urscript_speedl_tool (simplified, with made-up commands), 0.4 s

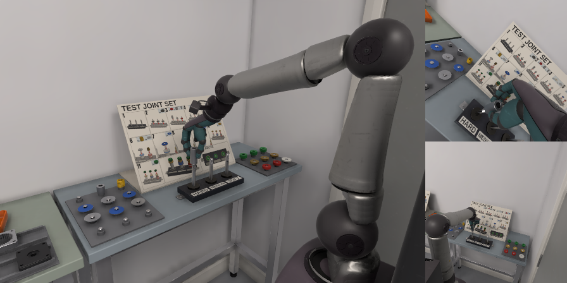R -49 304 786, 0 100 0, -75 0 66, 17, tips 15 31 124, 24 63 125, 6 62 125, -10 43 56, -22 42 51. Base. Camera 428, 1 32 95, 100 -3 0

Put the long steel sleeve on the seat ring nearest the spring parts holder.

speedl(in_tool([0.000, 0.002, 0.019, 0.00, 0.00, 0.00]), a=5)
rq_move(250)
set_thumb([0.000, 0.000, 0.000])
set_index([0.000, 0.000, 0.000])
set_middle([0.000, 0.000, 0.000])
set_ring([0.000, 0.000, 0.000])
set_little([0.000, 0.000, 0.000])
set_base([0.000, 0.000, 0.000])
